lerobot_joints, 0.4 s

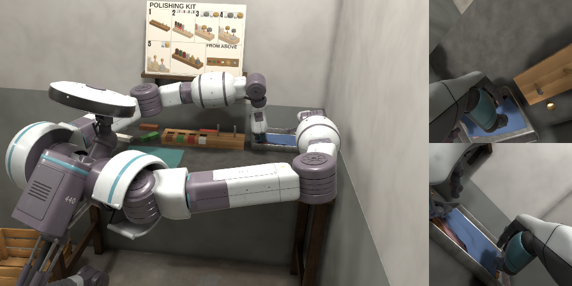R joints -29 119 71 87 87 -23 0, 987 -391 884, 50 3 -86, 76 45 46, 25, tips 21 35 153, 30 81 154, 6 81 154. L joints 140 -2 -84 62 81 -86 -89, 922 -205 883, 76 20 -62, 50 44 74, 25, tips 22 -35 153, 30 -81 155, 6 -80 154. Torso joints 166. Base. Camera -586 -866 1582, 78 46 -43, 52 -85 3
{"right_j1.pos": -29.3, "right_j2.pos": 118.6, "right_j3.pos": 71.0, "right_j4.pos": 87.0, "right_j5.pos": 87.0, "right_j6.pos": -22.8, "right_j7.pos": 0.0, "right_grip.pos": 21, "right_thumb_x.pos": 21.2, "right_thumb_y.pos": 35.3, "right_thumb_z.pos": 153.4, "right_index_x.pos": 29.8, "right_index_y.pos": 80.9, "right_index_z.pos": 154.3, "right_middle_x.pos": 5.9, "right_middle_y.pos": 80.6, "right_middle_z.pos": 154.3, "left_j1.pos": 140.4, "left_j2.pos": -1.8, "left_j3.pos": -83.6, "left_j4.pos": 61.7, "left_j5.pos": 81.4, "left_j6.pos": -85.8, "left_j7.pos": -88.9, "left_grip.pos": 21, "left_thumb_x.pos": 21.8, "left_thumb_y.pos": -35.2, "left_thumb_z.pos": 153.2, "left_index_x.pos": 29.7, "left_index_y.pos": -80.6, "left_index_z.pos": 154.7, "left_middle_x.pos": 6.0, "left_middle_y.pos": -80.2, "left_middle_z.pos": 154.2, "t1.pos": 166.2, "forward.pos": 0.0, "left.pos": 0.0, "turn_left.pos": 0.0}

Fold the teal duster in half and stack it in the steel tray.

{"right_j1.pos": -28.0, "right_j2.pos": 118.2, "right_j3.pos": 70.6, "right_j4.pos": 87.7, "right_j5.pos": 86.8, "right_j6.pos": -25.5, "right_j7.pos": 0.6, "right_grip.pos": 21, "right_thumb_x.pos": 21.1, "right_thumb_y.pos": 35.4, "right_thumb_z.pos": 153.4, "right_index_x.pos": 30.1, "right_index_y.pos": 80.7, "right_index_z.pos": 154.0, "right_middle_x.pos": 5.9, "right_middle_y.pos": 80.7, "right_middle_z.pos": 153.9, "left_j1.pos": 141.1, "left_j2.pos": -1.4, "left_j3.pos": -84.3, "left_j4.pos": 63.3, "left_j5.pos": 82.5, "left_j6.pos": -86.2, "left_j7.pos": -87.6, "left_grip.pos": 21, "left_thumb_x.pos": 21.6, "left_thumb_y.pos": -35.2, "left_thumb_z.pos": 153.8, "left_index_x.pos": 29.8, "left_index_y.pos": -81.1, "left_index_z.pos": 154.7, "left_middle_x.pos": 6.0, "left_middle_y.pos": -80.3, "left_middle_z.pos": 154.2, "t1.pos": 166.2, "forward.pos": 0.0, "left.pos": 0.0, "turn_left.pos": 0.0}
